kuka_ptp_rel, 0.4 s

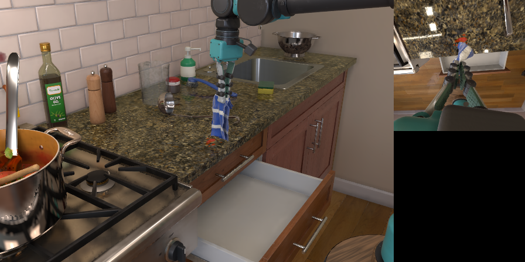R joints -19 9 98 2 90 13, 745 149 1069, 0 4 -100, 10 -99 -4, 3. Camera -126 761 1414, 79 -47 -39, -51 -86 0

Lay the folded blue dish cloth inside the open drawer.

PTP_REL {A1 5.97, A2 -9.39, A3 0.69, A4 0.69, A5 0.65, A6 -17.91}
GRIP(0.0)
